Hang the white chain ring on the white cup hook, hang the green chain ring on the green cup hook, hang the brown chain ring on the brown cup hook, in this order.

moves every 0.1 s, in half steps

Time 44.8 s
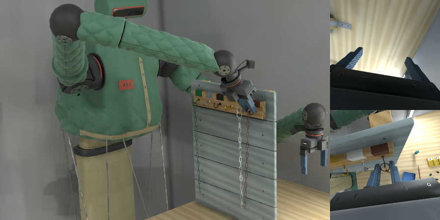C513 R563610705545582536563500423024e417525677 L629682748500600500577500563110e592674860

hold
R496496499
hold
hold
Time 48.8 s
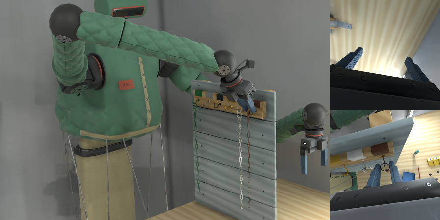C513 R563610705545582536563500423024e417525677 L629682748500600500577500563110e592674859

hold
hold
hold
hold
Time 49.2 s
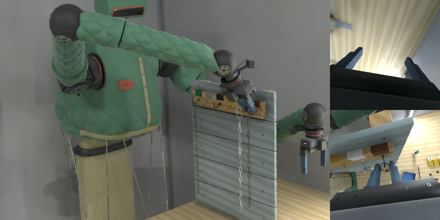C513 R563610705545582536563500423024e417525677 L629682748500600500577500563110e592674859

R498502503502500497500
R499508504505500494500
R500512503511500486500
R500510503519500479500
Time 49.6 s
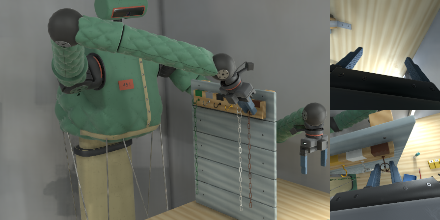C513 R564612705549578539563500423024e415530674 L629682748500600500577500563110e592674859

R498510503524500473500
R499506502525500468500
R500504503525500468500
R501504506525500468500
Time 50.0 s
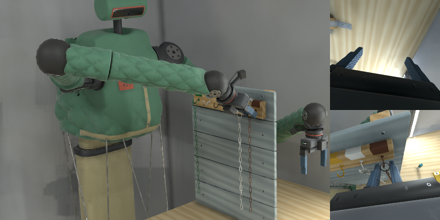C513 R564614706563559551563500423024e406552665 L628682748500600500577500563110e592674859

R501502506526500467500e474644472
R501500506527500468500
R501500506527500468500
R500502503525500468500e491650495
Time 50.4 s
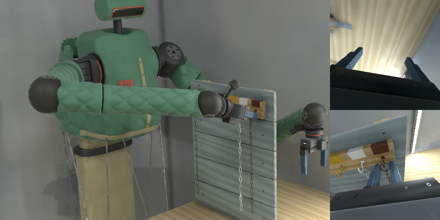C513 R565615707573532560563500423024e399581661 L628682748500600500577500563110e592674860

R500502503525500468500
R500500503525500468500
R499500502520500475500e503622515
R498500503516500482500
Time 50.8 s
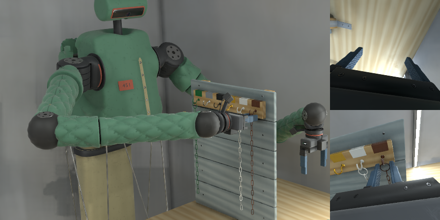C513 R565616706577507563563500423024e396607662 L628682748500600500577500563110e592674859

R499498504509500489500
R499498504504500495500
hold
hold
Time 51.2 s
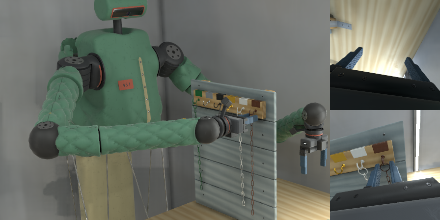C513 R565616706577500563563500423024e396614663 L628682748500600500577500563110e592674860

hold
hold
hold
hold
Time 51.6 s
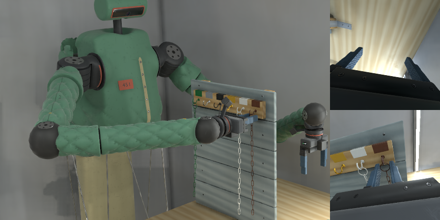C513 R565616706577500563563500423024e396614663 L628682748500600500577500563110e592674860

hold
hold
hold
hold
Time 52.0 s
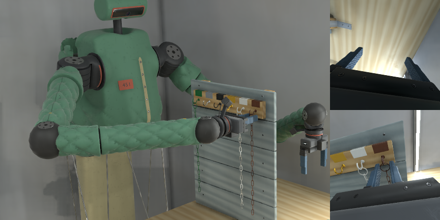C513 R565616707577500563563500423024e396614663 L628682748500600500577500563110e592674860

hold
hold
hold
hold
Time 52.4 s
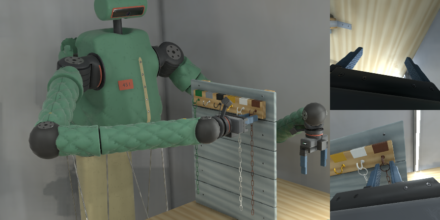C513 R565616707577500563563500423024e396614663 L628682748500600500577500563110e592674860

hold
hold
hold
hold
